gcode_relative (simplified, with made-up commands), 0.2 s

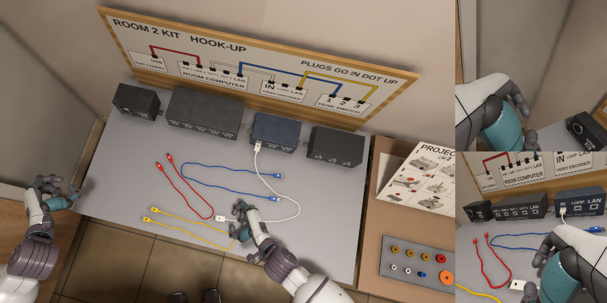R 457 -245 46, 18 68 -72, 96 -27 -2, 17, tips 25 32 134, 25 84 135, 9 54 93. L 601 237 279, 60 -40 -69, -55 -84 0, 14, tips 24 -34 134, 26 -82 136, 9 -55 93. Base. Camera 395 -221 1160, 28 -3 -96, -10 -100 0

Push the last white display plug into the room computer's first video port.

T1 G91 G1 X7.6 Y17.0 Z-16.2 A-0.5 B-0.9 C-1.7 S16.8
T2 G91 G1 X0.0 Y0.0 Z0.0 A0.0 B0.0 C0.0 S13.4
